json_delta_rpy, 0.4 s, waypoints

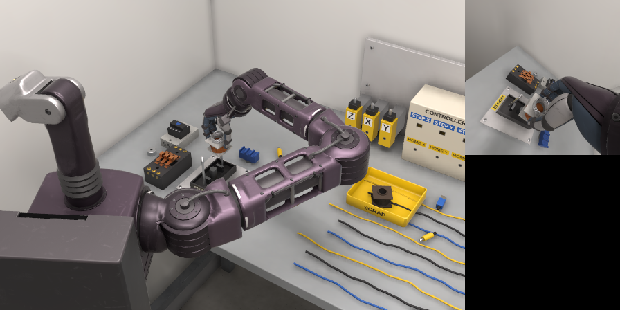R 464 -162 142, -1 -1 -100, 61 79 -1, 37, tips 16 15 105, 19 66 107, 3 63 107, -11 77 102, -23 78 91. Base. Camera -685 -349 1042, 77 11 -63, 10 -99 -4

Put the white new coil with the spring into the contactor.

{"arm": {"position": {"x": 17.5, "y": 22.7, "z": -58.4}, "rotation": {"roll": 0.6, "pitch": -0.2, "yaw": 6.7}, "grip": 0.28, "thumb": {"thumb_x": 0.2, "thumb_y": 9.0, "thumb_z": -1.4}, "index": {"index_x": -0.3, "index_y": -3.9, "index_z": -0.6}, "middle": {"middle_x": 0.4, "middle_y": -6.8, "middle_z": -1.6}, "little": {"little_x": -0.6, "little_y": -0.5, "little_z": 0.5}}}
